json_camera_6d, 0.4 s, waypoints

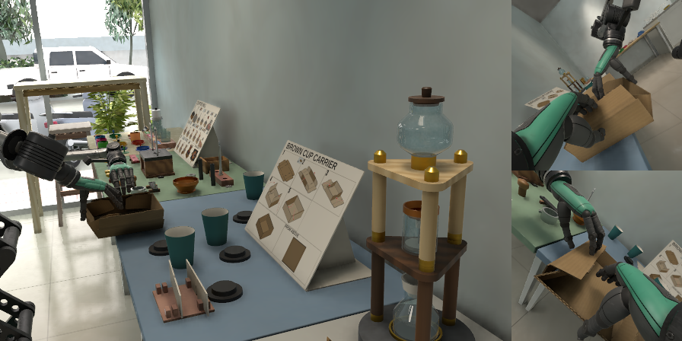R -488 127 1579, 18 93 33, 83 -32 45, 96, tips 15 -13 123, 21 101 125, 4 101 125, -12 102 122, -27 97 106. L -464 85 1701, 22 94 -26, -29 32 90, 47, tips 15 -34 124, 21 -96 125, 4 -96 125, -13 -96 122, -28 -97 106. Base. Camera 557, -4 -97 -25
{"right": {"position": [-0.488, 0.127, 1.579], "rotation": [-0.527, -0.193, 0.828, 0.831, -0.320, 0.454], "gripper": 0.096, "thumb": [0.015, -0.013, 0.123], "index": [0.021, 0.101, 0.125], "middle": [0.004, 0.101, 0.125], "ring": [-0.012, 0.102, 0.122], "little": [-0.027, 0.097, 0.106]}, "left": {"position": [-0.464, 0.085, 1.701], "rotation": [-0.932, 0.126, -0.339, -0.286, 0.319, 0.904], "gripper": 0.047, "thumb": [0.015, -0.034, 0.124], "index": [0.021, -0.096, 0.125], "middle": [0.004, -0.096, 0.125], "ring": [-0.013, -0.096, 0.122], "little": [-0.028, -0.097, 0.106]}, "base": [0.000, 0.000, 0.000]}

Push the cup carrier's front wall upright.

{"right": {"position": [-0.468, 0.121, 1.584], "rotation": [-0.526, -0.193, 0.828, 0.832, -0.321, 0.453], "gripper": 0.085, "thumb": [0.015, -0.008, 0.124], "index": [0.022, 0.101, 0.125], "middle": [0.004, 0.101, 0.125], "ring": [-0.012, 0.101, 0.121], "little": [-0.028, 0.100, 0.104]}, "left": {"position": [-0.464, 0.087, 1.703], "rotation": [-0.933, 0.123, -0.340, -0.289, 0.310, 0.906], "gripper": 0.045, "thumb": [0.015, -0.034, 0.124], "index": [0.021, -0.097, 0.125], "middle": [0.004, -0.091, 0.126], "ring": [-0.013, -0.096, 0.122], "little": [-0.027, -0.097, 0.106]}, "base": [0.000, 0.000, 0.000]}
